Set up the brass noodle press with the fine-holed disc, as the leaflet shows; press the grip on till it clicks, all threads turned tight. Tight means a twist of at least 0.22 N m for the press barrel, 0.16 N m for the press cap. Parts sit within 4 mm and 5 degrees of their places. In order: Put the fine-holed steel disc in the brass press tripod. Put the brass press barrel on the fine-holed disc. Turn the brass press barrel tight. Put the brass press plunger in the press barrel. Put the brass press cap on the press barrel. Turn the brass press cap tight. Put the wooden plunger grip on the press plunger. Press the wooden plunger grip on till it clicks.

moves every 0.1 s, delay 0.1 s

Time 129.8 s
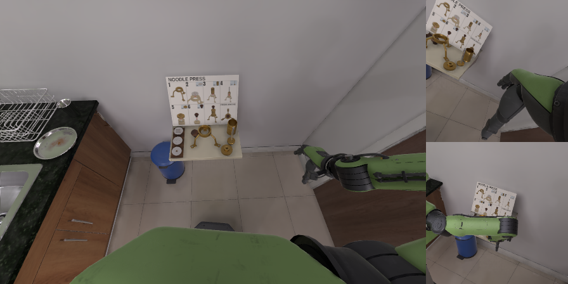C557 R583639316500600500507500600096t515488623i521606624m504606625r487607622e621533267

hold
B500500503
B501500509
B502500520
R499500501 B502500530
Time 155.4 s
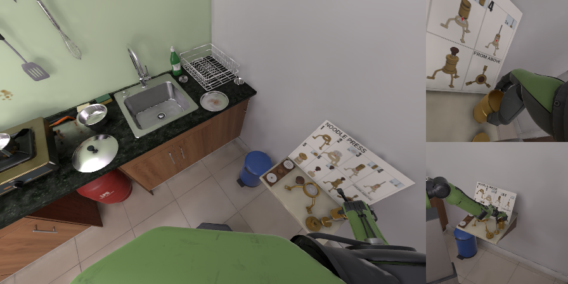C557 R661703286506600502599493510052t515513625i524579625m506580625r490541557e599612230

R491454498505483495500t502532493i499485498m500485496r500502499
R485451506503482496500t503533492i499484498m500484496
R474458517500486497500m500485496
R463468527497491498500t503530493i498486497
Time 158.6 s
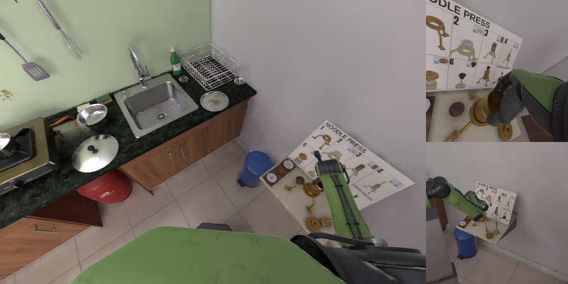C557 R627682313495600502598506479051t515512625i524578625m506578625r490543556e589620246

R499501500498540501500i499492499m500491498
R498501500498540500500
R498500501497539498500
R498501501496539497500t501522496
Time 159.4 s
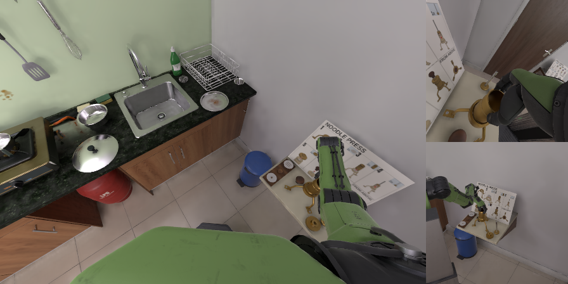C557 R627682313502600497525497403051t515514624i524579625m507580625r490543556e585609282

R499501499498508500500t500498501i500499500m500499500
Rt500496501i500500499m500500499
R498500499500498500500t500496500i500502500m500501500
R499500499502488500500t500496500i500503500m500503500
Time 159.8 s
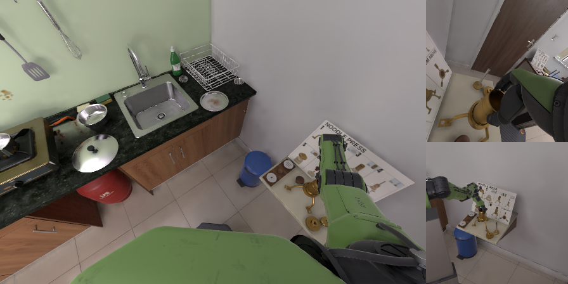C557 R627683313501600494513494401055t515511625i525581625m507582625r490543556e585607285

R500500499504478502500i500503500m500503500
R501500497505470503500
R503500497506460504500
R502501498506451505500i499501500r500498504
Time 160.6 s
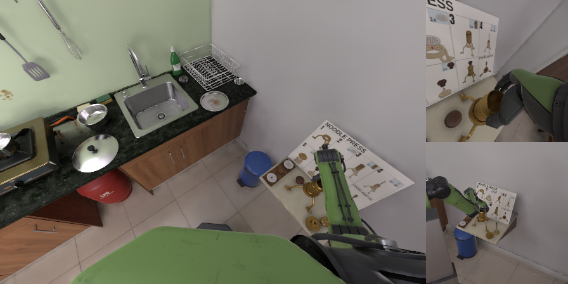C557 R627682313494600502594507467062t515508625i524585625m507585625r490541562e589620246

R498500501500447494500r500500503
R498501501500448492500t500504500i500495500m500495500
R498501501501453491500
R498501500502462491500t500504500i500495500m500495500
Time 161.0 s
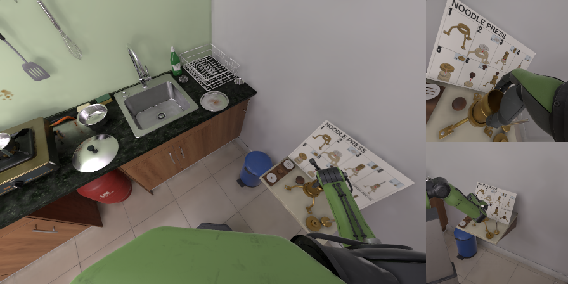C557 R627682313503600500591497541058t515510625i524582625m507583625r490541566e595615229

R498501500502478495500t501500500i500500501m499500500
Rt501518497i499491499m500492498r500500498
Rt503535492i498482497m500483496r500500497
Rt504545486i498477495m500478493
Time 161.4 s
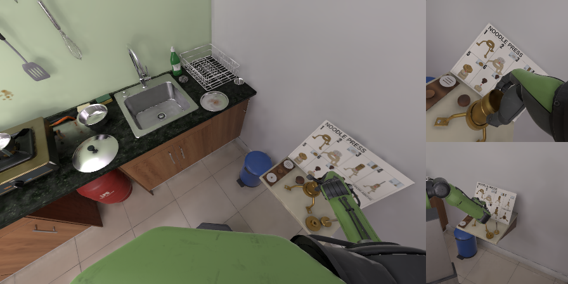C557 R626683313509600503576491564052t515513624i524579625m506580625r490541565e596613225

R500499500500500500500t503541488i498480496m499481494r500500497
Rt503537490i498480496m500480495r500500497
R501499501500510502500t502530493i499483497m500484496
R502500501499526506500t501523495i499487498m500487497r500500497
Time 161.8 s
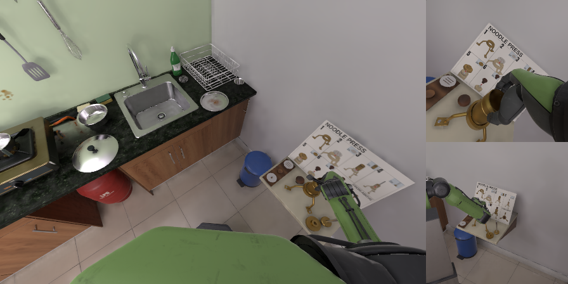C557 R626683313509600503577491563050t515514624i524579625m506579625r490541561e596614226

R503500501499540509500t501517497i499490499m500490498
R502500500499548509500t501513498i499493499m500493499r500501497
R501500500500552508500t501511499i499496500m500496500
R500501499500553507500t501509499i499497500m500497500r500501498
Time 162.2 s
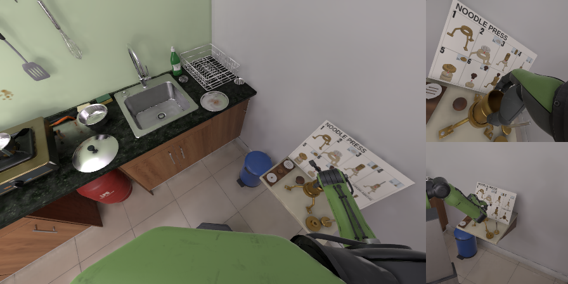C557 R627682313497600501600502510051t514512624i524578625m506578625r490541558e591619239

R500501499499553504500t501512499i499496500m500496500r500501499
R499501500498554502500t502518498i499493499m500493499
R498500501497554499500t502524497i499490499m500490498
R498500501495553496500t502525496i499489499
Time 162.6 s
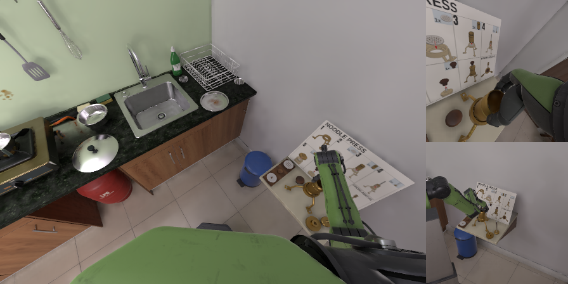C557 R627683313495600504577506437051t514512624i524578625m506578625r490542557e586619260

R498500502494546496500r500501499
R499500502494537496500t503522497
R500500501495530497500t503516498i498491499m500491498
R500500500496519498500t501506500i499495499m500495499
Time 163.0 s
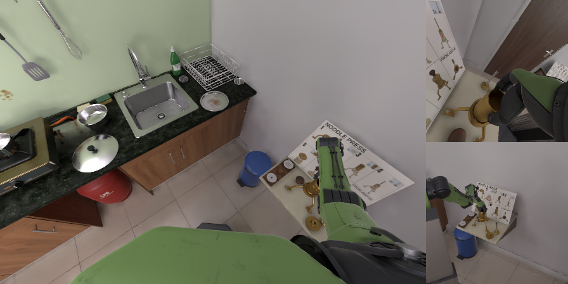C557 R627683313501600497526497403051t513514624i525580626m506580626r490543556e585609282

R500499499498508499500t500499500i500499500m500499500r500499501
Rt500497500i500501500m500501500
R500499499500498500500t500496500i500502500m500502500
R500499499502489501500t500496500i500503500m500503499
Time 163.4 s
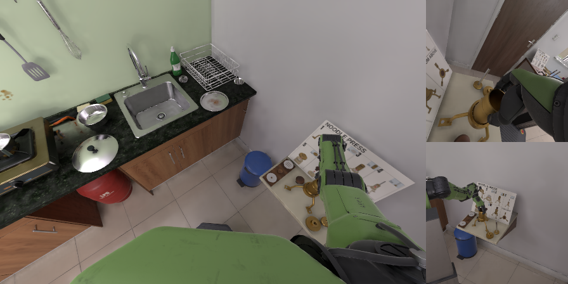C557 R626683313501600495514494401055t513512624i525581626m506582626r490542556e585607285

R500500498504478502500t501497500i500504499m500504499r500499503
R501500497505469503500i499503499m500502499r500499505
R502500497506460504500m500501500r500498506
R502500499506452504500t501500500i499500500r500499506
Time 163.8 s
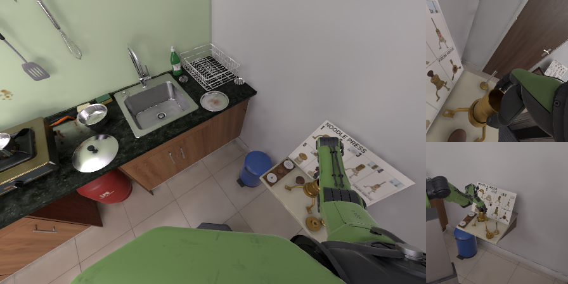C557 R627683313499600500546501411062t514508624i524585625m506585625r490541560e586617267

R500500500505448503500
R500500502503447501500r500500503
R499500502501446499500
R499500502500446496500
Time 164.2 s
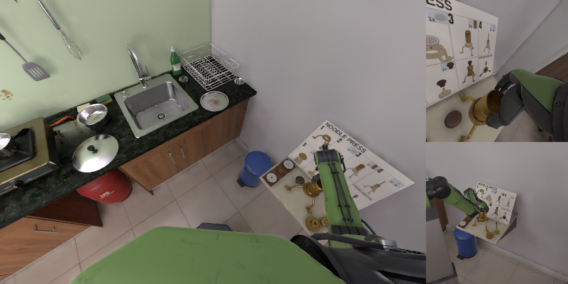C557 R627683313494600503594507467062t515508624i524585625m506585625r490540566e589620246

R498501502500447494500
R497501502500449492500t500506500i500494500m500495500
R497500501501453491500
R498500501502461491500i500495500m500495500
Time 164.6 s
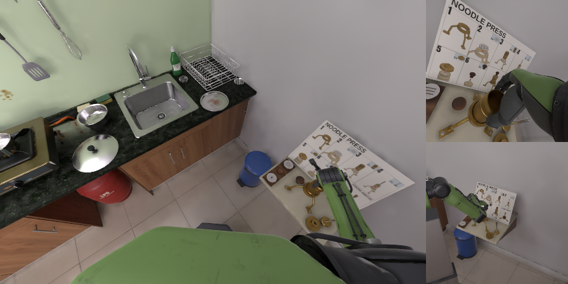C557 R627683313503600499591497541057t515511624i524582625m506583625r490540566e594615229

R499501500502477495500t500501500i500499500m500499500
Rt501519497i499491499m500491498r500500498
Rt502537491i499482497m500483495r500500497
R501500501500505501500t503546485i498477495m500478493
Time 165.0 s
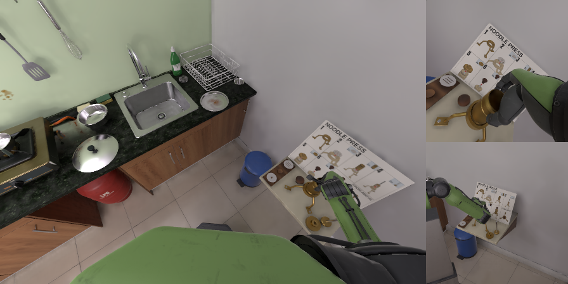C557 R626683313509600503576491564052t516513624i523580625m506580625r490540565e596613225

R501500501499518505500t503541487i498479496m500481494r500500497
R502500501499533508500t503539489m499481495r500500497
R503500501499545509500t503533492i498483497m499484496
R503501500500551509500t502527495i499487499m499488498r500500497
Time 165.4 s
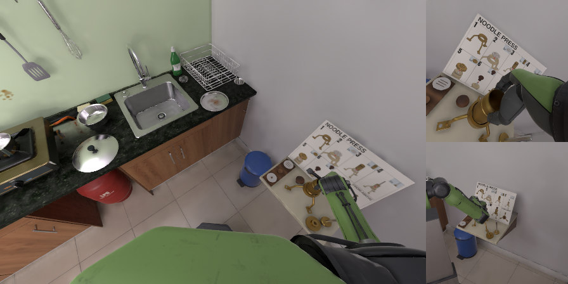C557 R627683313502600501593498537050t515513624i524578625m506579624r490540561e593617233

R501501499500553508500t501521497i499492500m500493500
R500502499499554506500t501516498i499496500m500496500r500501497
R499501500499554503500t501513499i499497500m501498501
R499501501498554500500t501510499i499498500m501499500r500501498
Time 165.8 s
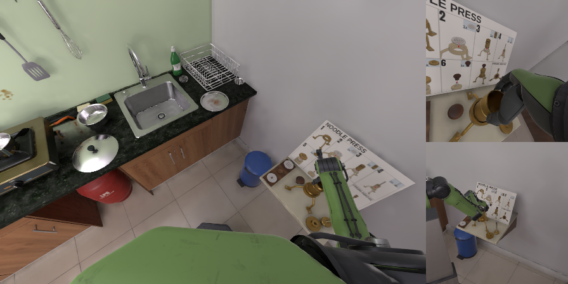C557 R627683313494600503592507462052t515511625i524578625m506578625r490541558e588620251

R498501501496553498500t501511499r500501499
R498500502494551496500t502517498i499495499m500496499r500501499
R499500502494542496500t502523496i499491498m500492498
R500500502494533497500t503527495i499488498m499489497r500501500
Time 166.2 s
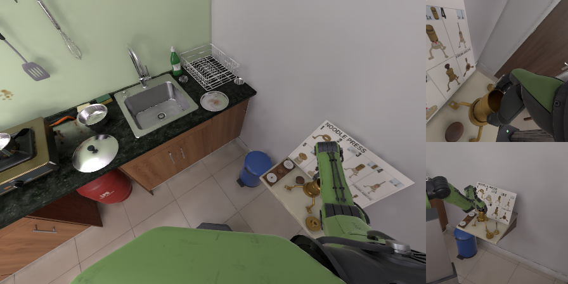C557 R627683313500600500542500409052t514513624i524580625m506580625r490542556e585614275

R500500500495525498500t502515498i499492499m500492498
R500499499497514499500t501501500i500498500m500498500r500499500
R499499498t501496500i499500500m501500500r500499500
Rt501495500i500502500m500501500
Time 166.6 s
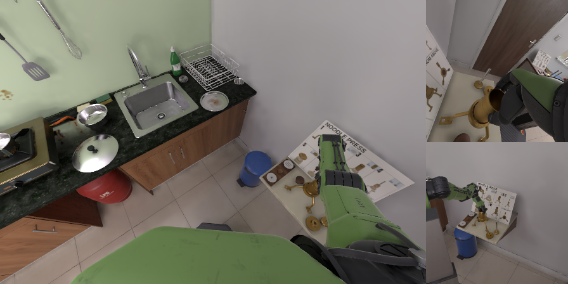C557 R627683313501600495513495401053t513514624i524581625m506582626r490542556e585606286

R499499498501494500500t501495500i500503500m500503499
R500500499503483501500t500496500i500503500
R501500498505474502500m500502500
R502500497506465504500t501499500r500499504
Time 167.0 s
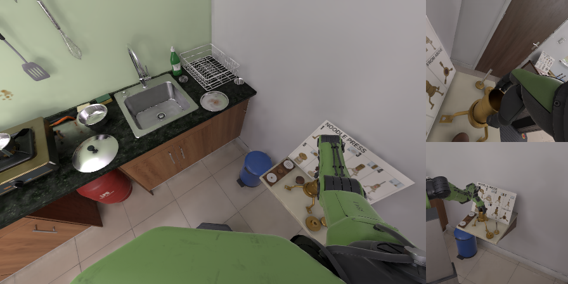C557 R627683313501600498529497404061t514508624i524584625m506585625r490542556e585613275

R502500497506456505500r500499505
R501500499505450504500t501501500r500499506
R500500501504447502500r500499506
R499500502502446500500
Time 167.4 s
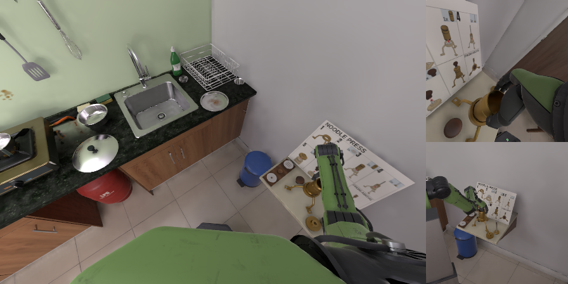C557 R627683313494600503581507441062t515508624i524584625m506585626r490541562e588620253

R499500502500447498500
R499500502500447495500
R498500502500447492500t500502501i500499500m500499500r500500501
R497501501501451491500t500506501i500495500m500495500
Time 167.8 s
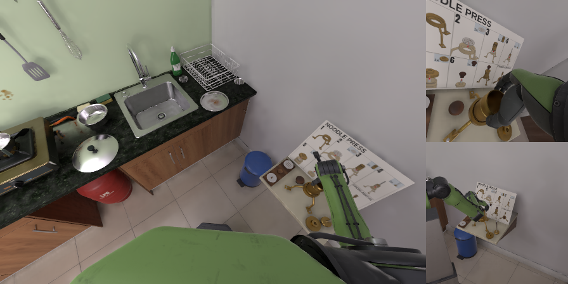C557 R627683313498600500599502515061t515509624i524584625m506585626r490540565e592618235

R497501501502456491500
R498501500502469493500t500504500i500495500m500495500
Rt500508499i499496500m500496499r500500499
R500501501501497499500t501526495i499487498m500488497r500500497
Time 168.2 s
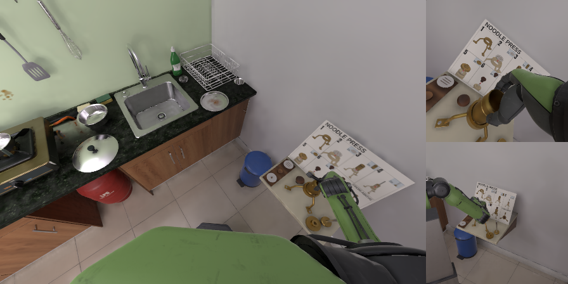C557 R626683313509600503577491564054t515512625i524581625m506581626r490540566e596613225

R500500501t503542488i498478496m499480494
Rt503543487r500500497
R501500501500510503500t503540488i498478496m500480494r500500497
R502500501499526506500t503534491i498481497m501483496r500500497
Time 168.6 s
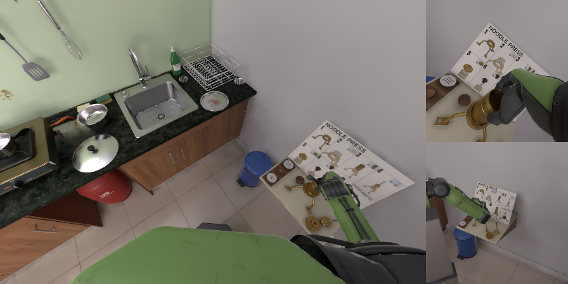C557 R626683313509600503577491563050t515514624i524579625m505579625r490540563e596614226

R503500501499540509500t503528494i498485498m501486497r500500497
R503500500499548510500t502521496i498489498m500490498r500500497
R501501500500553509500t502516497i498493499m500494499
R500501500500554507500t501513499i499495500m500497500r500501498
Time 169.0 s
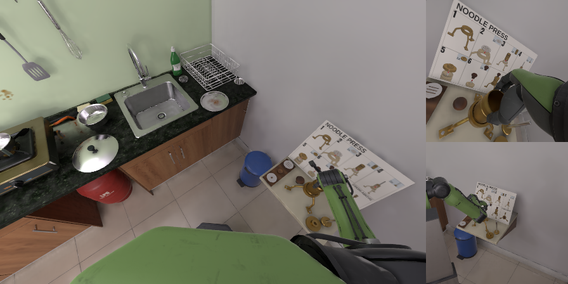C557 R627683313497600501599502510051t515512625i524578625m506578625r490540559e591619239

R500501500499554504500t501510499i499497500m500498500r500501498
R499501500498554502500r500501499
R498501501497554499500t502517498i499495500m500496500r500502499
R498501501495553497500t502524496i499491499m500492499
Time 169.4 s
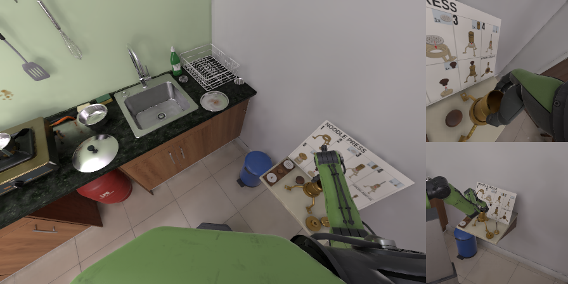C557 R627683313495600504577506437052t515511625i524579625m506578625r490541557e586619260

R498501502494546496500t503529494i499487498m500489497
R499500502494537496500t503528495m500488497
R500500501494530497500t503521497i499488499m500489498
R500500500496520498500t501508499i499495499m500495499
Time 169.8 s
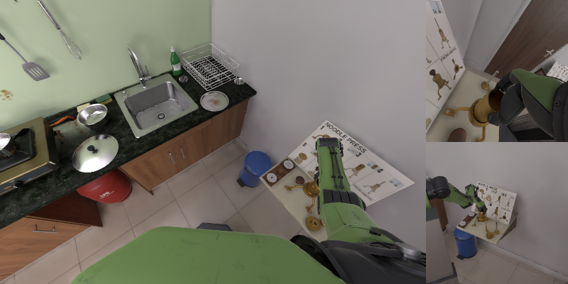C557 R627683313501600497526497403050t514514624i525580626m506580625r490543556e585609282

Rt501498500i499500500m500499500
Rt501497500i499501499m500501499
R500499498500498500500t500496500i500502500m500502499
R500499499501489501500t500496500i500503500m500503500
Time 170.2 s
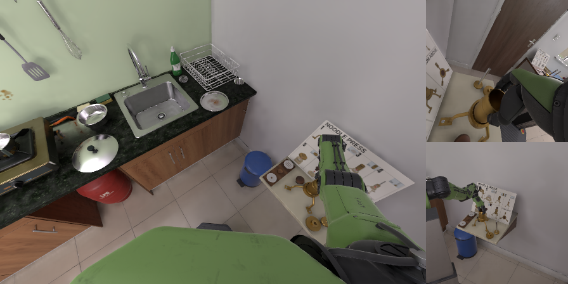C557 R626683313502600495514495401055t514512624i524582625m506582625r490543556e585607285

R500500498503478502500t500496500i500503500m500503500
R501500497505470503500i500502500
R502500497506460504500t501499500r500498504
R502500499506452505500r500499505
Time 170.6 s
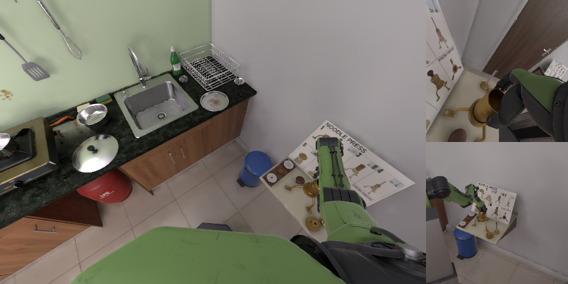C557 R627683313499600500546501411062t514508624i524585625m506585625r490543556e586617268

R500500500505447503500t500501500r500499505
R500500502503446501500r500499506
R499500502501446499500
R499500502500447496500
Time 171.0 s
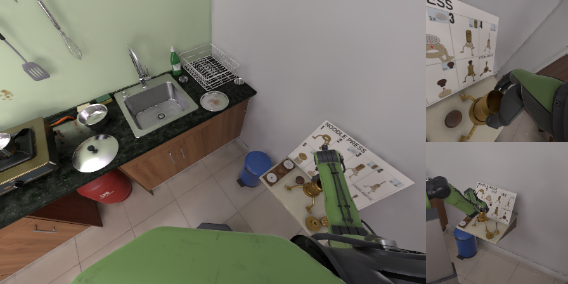C557 R627683313493600502594507468062t515508624i524585625m506585625r490540564e589620246

R498501502500448494500
R497501502501449492500t500506500i500495500m500495500r500500501
R497500501501453491500
R498500500502461491500t500506500i499495500m500495500
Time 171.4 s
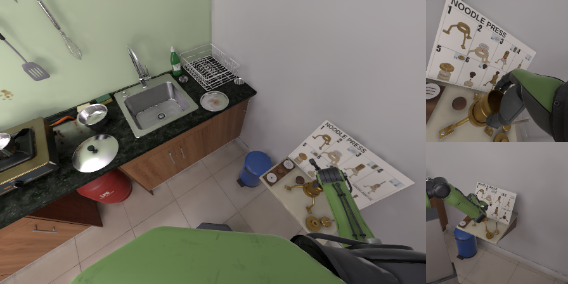C557 R627683313503600500591498541057t515511624i524583625m506583625r490540566e594616229

R499501500502477495500t500501500i499500500m500499500
R500501500501491498500t501519498i499491499m500491498r500500498
R500501501500499500500t502536491i499482497m500483495r500500497
R501500501500505501500t504545485i498477495m499478493
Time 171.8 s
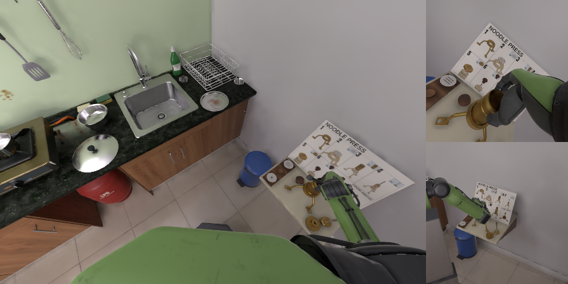C557 R626683313509600503575491565052t515513624i524580625m506580625r490540565e596613225

R502500501500519505500t503542487i498480496m499480494r500500497
R503500501499533508500t504539489r500500497
R503500501499545510500t503533492i499483498m500484497
R503501500499551509500t502526495i499488499m501488498r500500497
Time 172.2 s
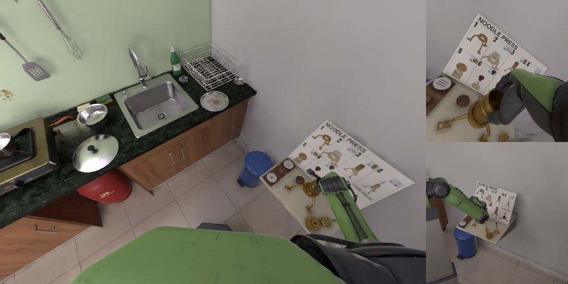C557 R627683313502600501593498537050t515514625i524579625m505579624r490540561e593617233

R502501499500554508500t500520497i499493500m501493500
R500501499500554506500t500516498i499496500m500496500r500501497
R499501500499554503500t500513498i499498500m500498500
R499501501497554501500t500510499i499499500m500499500r500501498
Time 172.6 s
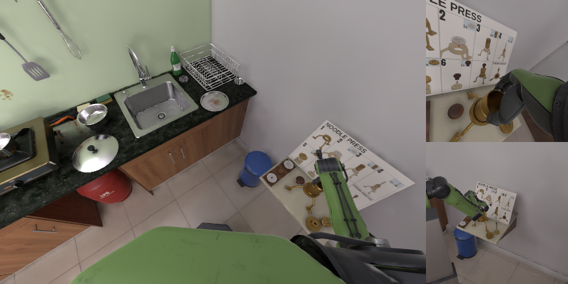C557 R627683312494600504593507463052t515512625i524578625m506578625r490541558e588620251

R498501501496554498500t501510499r500501499
R498500502494551496500t502516498i499496499m500496499
R498500502494542496500t503522497i499492499m500492499
R499500501494533497500t503528495i499488499m500488498r499501500
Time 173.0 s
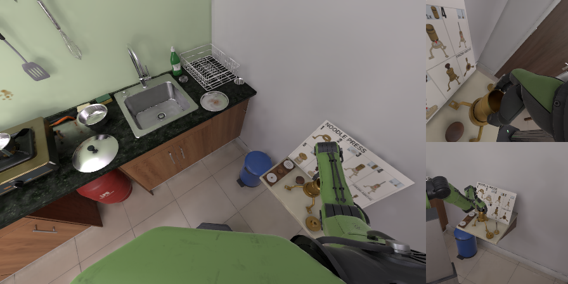C557 R627683313499600500542500409052t514513624i524580625m506580625r490542557e585614275

R500500500495525498500t502518497i499491499m500491498r500501500
R500500499497514499500t501502500i499497500m500497499r501500500
Rt501496500i500500499m500500499r501499500
Rt501495500i500501499m500501499r500499500
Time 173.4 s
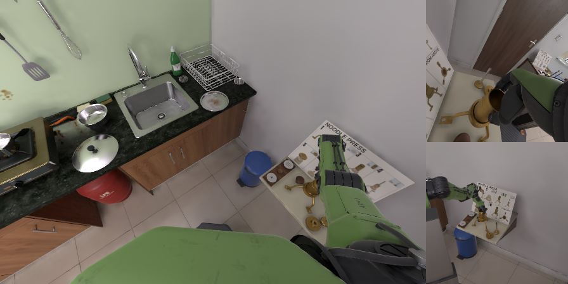C557 R627684313501600495514495401052t513514624i524581626m506582626r491543557e585606286

R499499498500496500500t501495500i500503500m500502500
R500499498502485501500t500496500m500503500
R500500498504476502500m500502500
R501500497505468503500t500499500r500500501
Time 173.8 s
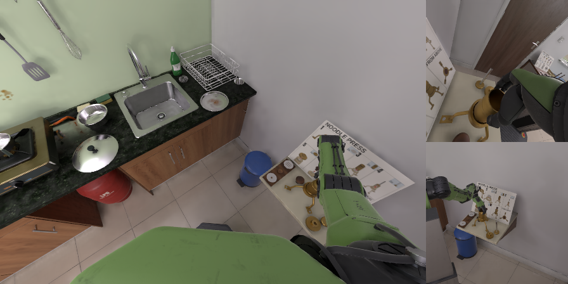C557 R627683313501600497528497404061t514509624i524584626m506584625r490542557e585613276

R501500497506458504500t501500500r500499505
R501500499505450504500i499500500
R500500501504447503500r500499506
R500500502502447501500r500499505
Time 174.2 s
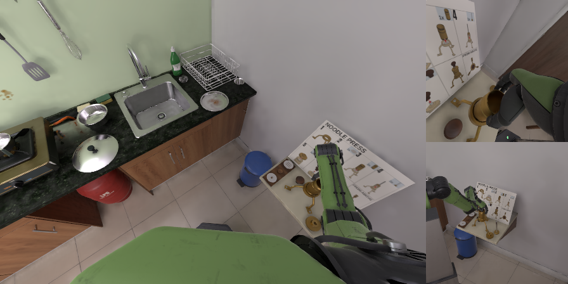C557 R627683313494600503578506438061t514508624i524585626m506585625r490541561e587620255

R499501502501447498500
R499500502501447495500
R498500502500447493500
R497500501500449491500t501506500i500496500m500495500
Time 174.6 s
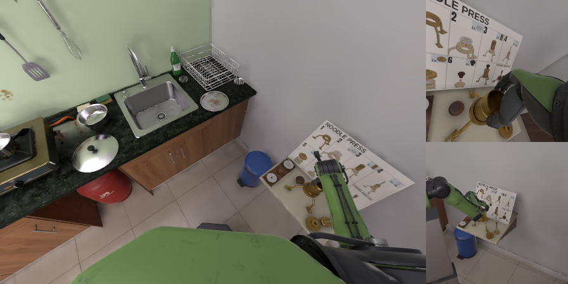C557 R627683313497600500599503511061t514508624i523585626m506585625r490540566e592618235

R497501501501455491500
R498501500502466492500t501506500i500496500m500495500
R499501500502483496500t500500501i500499500m500499500
R500501500501495499500t500516498i500492499m500493498r500501499
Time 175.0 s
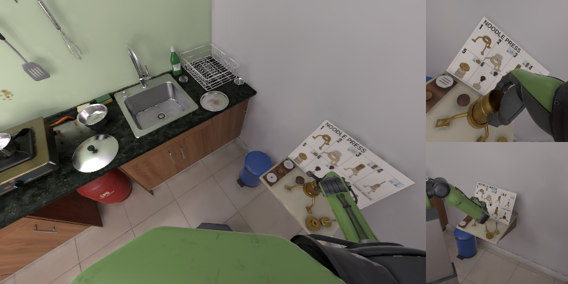C557 R626683313509600502577492563054t516512624i523581626m506581625r490540566e596614225

Rt501533493i499484498m500485496r500500497
Rt504547484i498477495m500478493
R501500501500508502500t503541487i498480496m500481494r500500497
R502500501499523506500t503538489m500480495r500500497
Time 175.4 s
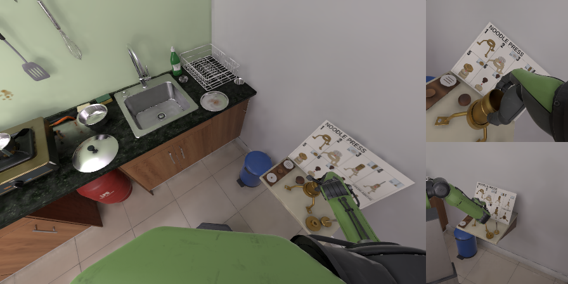C557 R626684313509600503577492564050t515515624i524580625m506580625r490540563e596614226

R503500501499537508500t503533491i498483497m499483496
R503500501499547510500t502527494i498487498m499487498r500500497
R502500500500552509500t501520496i499492499m500492499
R501501500500554507500t501515498i499495500m501496500r500501497
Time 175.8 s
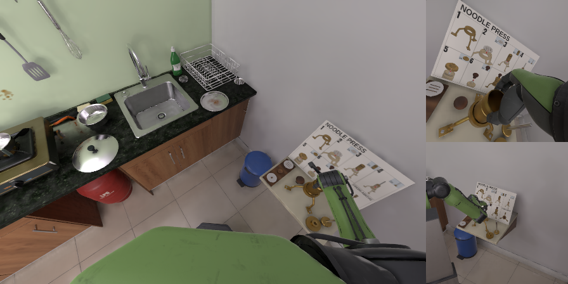C557 R627683313498600501599502514051t515513625i524578625m506578624r490540559e591619238

R500501500499554505500t500512498i499497500m501497500
R499501500498554502500t500510499i499498500m500499500
R499501501497554500500t501511499m500498500r499501499
R498501501495554497500t501518498i499494500m500495500r499502499
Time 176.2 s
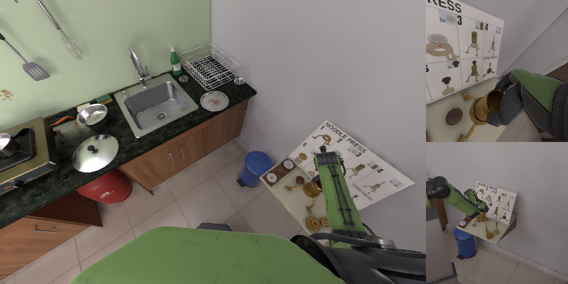C557 R627683312495600504580507441053t514511624i524579625m506579625r490541557e586619259

R498500502494549496500t503526496i499490499m500491499
R499500501494539496500t504531494i499486498m500487497
R500501501494531497500t504529494
R500500500496522498500t502514498i499493499m500493498
